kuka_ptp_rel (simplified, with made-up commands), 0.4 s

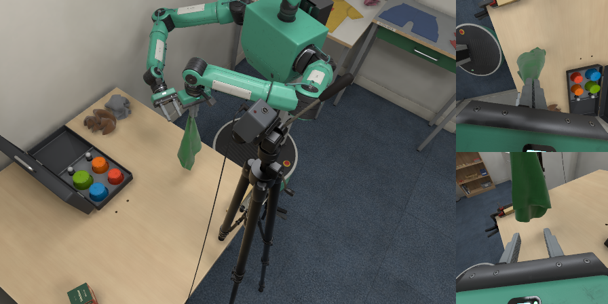R joints 64 46 -77 99 -54 36 -63, 602 -58 218, 10 91 -40, 99 -11 0, 44. L joints 115 27 -102 85 -68 91 -43, 631 117 419, 0 0 -100, 99 -15 0, 2. Torso joints 622. Base. Camera 1177 810 1418, -44 -39 -81, -76 64 11

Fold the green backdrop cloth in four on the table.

R: PTP_REL {A1 -6.61, A2 -3.02, A3 3.73, A4 -3.20, A5 3.43, A6 -0.77, A7 -8.13}
L: GRIP(0.7)
